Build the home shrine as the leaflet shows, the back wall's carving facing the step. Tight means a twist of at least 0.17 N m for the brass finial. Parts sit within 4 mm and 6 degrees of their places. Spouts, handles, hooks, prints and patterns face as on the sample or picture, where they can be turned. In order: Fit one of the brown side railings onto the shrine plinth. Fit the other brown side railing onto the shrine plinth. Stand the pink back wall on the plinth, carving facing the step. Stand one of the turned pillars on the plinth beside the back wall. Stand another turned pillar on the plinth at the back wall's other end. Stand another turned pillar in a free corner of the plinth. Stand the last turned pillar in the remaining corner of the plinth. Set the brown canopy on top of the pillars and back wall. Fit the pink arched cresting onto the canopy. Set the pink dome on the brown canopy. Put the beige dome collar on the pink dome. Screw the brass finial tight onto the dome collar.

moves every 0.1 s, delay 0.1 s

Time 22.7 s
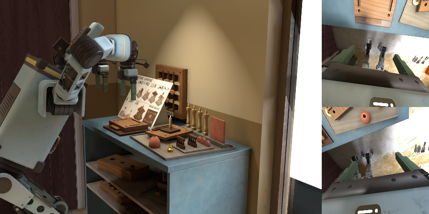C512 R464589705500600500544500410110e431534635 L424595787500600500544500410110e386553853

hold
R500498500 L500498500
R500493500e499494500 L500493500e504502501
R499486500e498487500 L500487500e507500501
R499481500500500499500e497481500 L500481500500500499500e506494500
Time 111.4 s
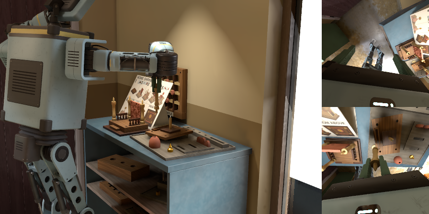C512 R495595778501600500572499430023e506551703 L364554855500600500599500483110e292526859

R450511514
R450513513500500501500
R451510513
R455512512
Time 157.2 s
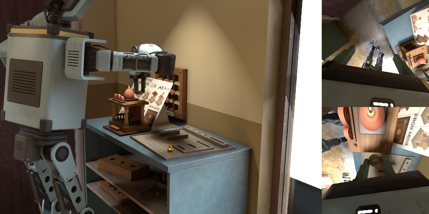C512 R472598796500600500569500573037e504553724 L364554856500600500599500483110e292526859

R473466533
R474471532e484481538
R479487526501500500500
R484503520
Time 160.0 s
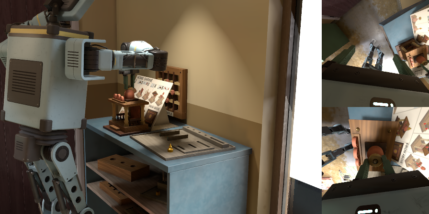C512 R457597814499600500569500573043e496552747 L364554856500600500599500483110e291526858

hold
R500499500
hold
hold
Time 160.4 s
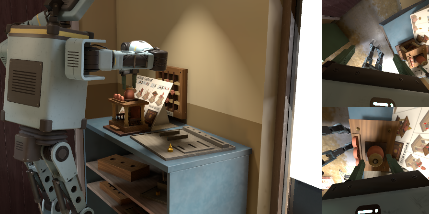C512 R457597814499600500569501573063e496552747 L364554856500600500599500483110e291526858

hold
R500490500
R501481498
R506480489501498500500
R512487477500495500488
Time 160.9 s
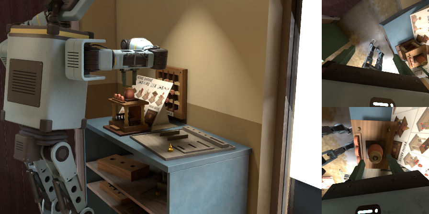C512 R458592814499600500569500573063e496550747 L364554856500600500599500483110e291526858

R518497465500493500500
R521508459500491500500e518503456
R523516456500490500500e516506451
R523519455499490500500e513508448
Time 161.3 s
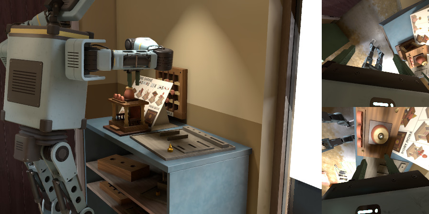C512 R466592798500600501559499581051e502549733 L364554856500600500599500483110e291526859

R523520455499491501500
R523520455500491501500
R523520455500490500500
R523520455500490500500
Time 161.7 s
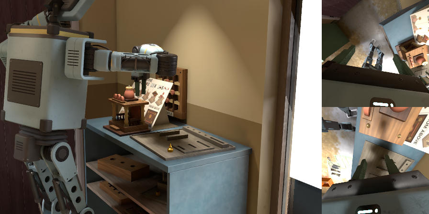C512 R475599780499600501549500587051e506553709 L364554856500600500599500483110e291526858

R522520455500491500500
R523520455500491500500
R523519456500490500500
R523519456500490500500
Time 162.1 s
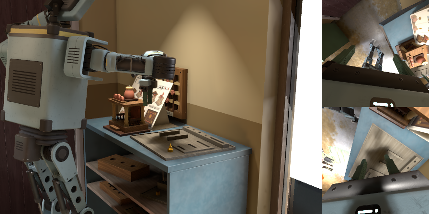C512 R486609758499600501534500594051e503553685 L364554856500600500599500483110e291526859

R523520456500491500500
R523520455500491500500
R523520455500490499500
R524520456500490499500
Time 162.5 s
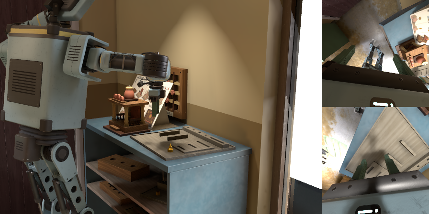C512 R496618739499600501520499598051e494550664 L364554856500600500599500483110e291526859

R524520455500490500500
R523519456500491500500e479491475
R521518460500492499500
R519519465500492499500
